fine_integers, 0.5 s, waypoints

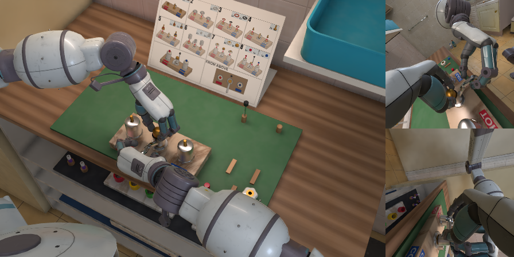R 525 285 108, 55 53 -64, -55 81 20, 42, tips 21 27 153, 30 89 155, 6 89 154. L 601 317 114, 1 0 -100, -25 97 -1, 20, tips 23 -37 153, 33 -77 154, 9 -76 154. Base. Camera 237 -276 1043, 38 46 -80, 76 -65 -1
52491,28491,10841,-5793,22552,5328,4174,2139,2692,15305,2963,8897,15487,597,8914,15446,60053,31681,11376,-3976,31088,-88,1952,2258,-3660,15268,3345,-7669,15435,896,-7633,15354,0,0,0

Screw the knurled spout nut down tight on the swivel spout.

52506,28452,10851,-5796,22554,5341,4174,2156,2618,15320,2965,8891,15489,593,8986,15451,60191,31594,11570,12042,28912,-108,475,2157,-5772,14566,3157,-6507,15042,848,-6706,14951,21,1,0
